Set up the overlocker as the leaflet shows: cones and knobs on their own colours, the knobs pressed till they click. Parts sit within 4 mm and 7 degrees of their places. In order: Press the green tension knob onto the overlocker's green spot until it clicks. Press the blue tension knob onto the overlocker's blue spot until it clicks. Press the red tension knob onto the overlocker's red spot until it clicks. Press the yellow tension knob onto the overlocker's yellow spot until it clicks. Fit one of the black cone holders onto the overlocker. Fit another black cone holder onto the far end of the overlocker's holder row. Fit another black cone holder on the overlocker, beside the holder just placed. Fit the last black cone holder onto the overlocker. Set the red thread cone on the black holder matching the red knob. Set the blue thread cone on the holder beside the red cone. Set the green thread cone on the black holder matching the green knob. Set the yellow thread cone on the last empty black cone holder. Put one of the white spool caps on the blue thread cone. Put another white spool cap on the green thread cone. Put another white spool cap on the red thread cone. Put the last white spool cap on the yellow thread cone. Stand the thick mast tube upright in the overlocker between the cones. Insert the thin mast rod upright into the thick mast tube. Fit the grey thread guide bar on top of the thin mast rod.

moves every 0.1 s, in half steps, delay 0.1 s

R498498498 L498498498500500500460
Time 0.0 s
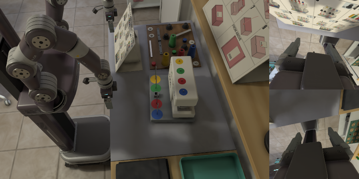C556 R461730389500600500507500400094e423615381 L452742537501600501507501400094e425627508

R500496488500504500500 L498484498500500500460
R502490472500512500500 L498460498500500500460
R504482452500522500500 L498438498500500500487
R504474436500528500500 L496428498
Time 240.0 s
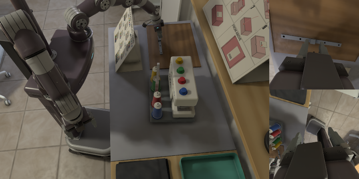C556 R437715341500600500413500450094e408609380 L536789563527596501502500400039e478686530

L498516498
hold
hold
hold
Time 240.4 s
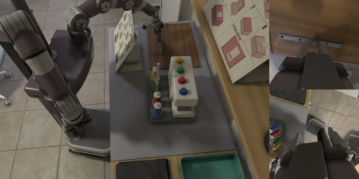C556 R437715341500600500413500450094e408609380 L535792563527596502503501400039e477692531

hold
hold
L500496496
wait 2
L498496498
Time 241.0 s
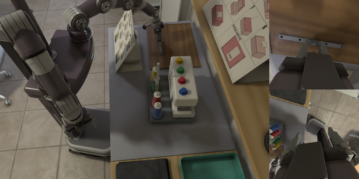C556 R437715341500600500413500450094e408609380 L536792562527596502503501400039e478691530

hold
L498498498
L498510498
L496522500498500500500
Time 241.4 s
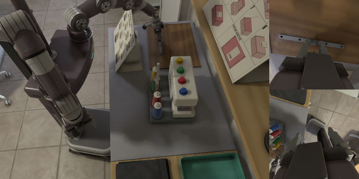C556 R437715341500600500413500450094e408609380 L535792562527596502503501400039e478691530

L496530500
L498530500
L498518498
L498506498
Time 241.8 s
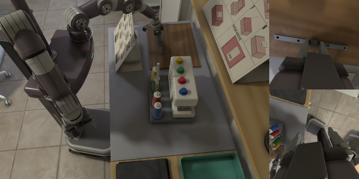C556 R437715341500600500413500450094e408609380 L535798562526596501503500400039e477698530

hold
hold
L498480498
L498466498
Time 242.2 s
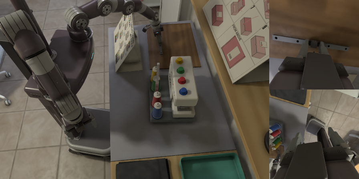C556 R437715341500600500413500450094e408609380 L535799562526596501503500400039e477698530

L498462498
L498470498
hold
L498492500
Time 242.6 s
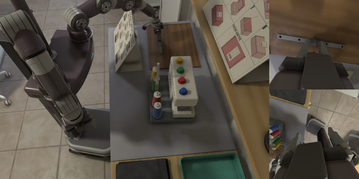C556 R437715341500600500413500450094e408609380 L535792562527596501503500400039e477692531

hold
hold
L498512498
L500526500502500500500
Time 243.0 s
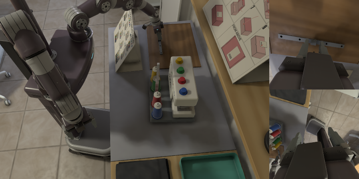C556 R437715341500600500413500450094e408609380 L535792562526596501503500400039e477691531

L498532498
L498526500
L498516500
hold
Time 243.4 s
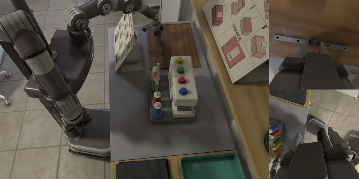C556 R437715341500600500413500450094e408609380 L535798562526596502503501400039e477698530

hold
hold
L498496498500500500470
hold
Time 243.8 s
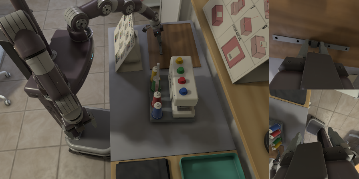C556 R437715341500600500413500450094e408609380 L535799562526596502503501400036e477699530

hold
hold
L500492498
L500470498
L497444494500498500500
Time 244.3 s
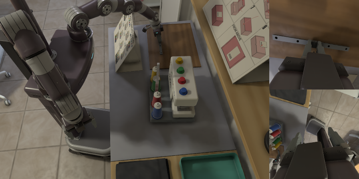C556 R437715341500600500413500450094e408609380 L535799562526597502503501400021e477699530

L494418483500496502500
L494400466498494502500
L494396450498492502500
L492400438498490502500
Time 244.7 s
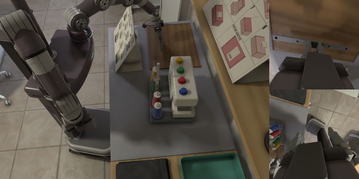C556 R437715341500600500413500450094e408609380 L535784559526596503506501400021e478681529

L489404431499490504500
L489406425499490504500
L488412419499490504500
L490416417498490502500
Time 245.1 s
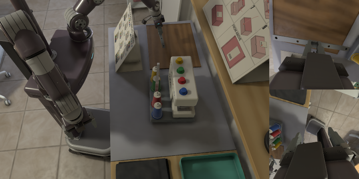C556 R437715341500600500413500450094e408609380 L534762544524597505514501401021e476654517

L489420413498490502500
L489422411500490502500
L489424409500490502500
L489426407498490502500
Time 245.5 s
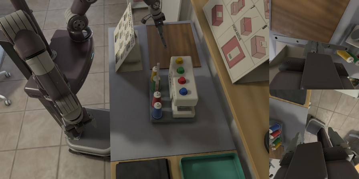C556 R437715340500600500413500450094e408609380 L532748528524597506521501402021e473642507

L489428407496492500500
L488430405498494500500
L488432403498494500500
L488434401500496500500
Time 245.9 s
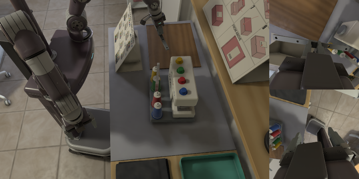C556 R437715340500600500413500450094e408609380 L530733509523597507527501404021e466630495

L488436401
L488440401500500498500
L490442399
L489444397498504498500
